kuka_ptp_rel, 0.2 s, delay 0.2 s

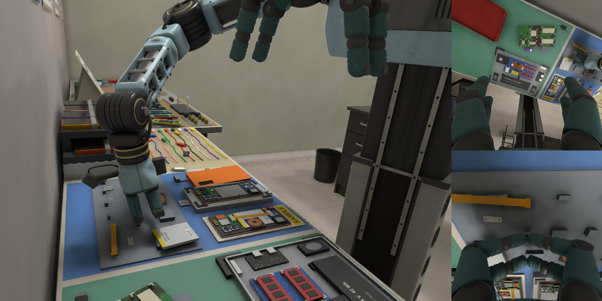R joints 56 49 -89 79 -100 68 -38, 434 -282 14, -17 6 -98, -35 -94 0, 0, tips 19 -8 109, 19 8 109, -19 7 109, -19 -7 109. L joints 89 19 -76 94 -90 104 -16, 449 22 350, 0 0 -100, 0 -100 0, 112, tips 19 66 131, 19 -66 131, -19 -66 131, -19 66 131. Torso joints 809. Base. Camera 726 201 356, -68 -66 -32, -71 70 7

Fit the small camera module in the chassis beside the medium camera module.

R: PTP_REL {A1 0.72, A2 2.67, A3 0.19, A4 4.97, A5 -0.40, A6 1.20, A7 2.28}
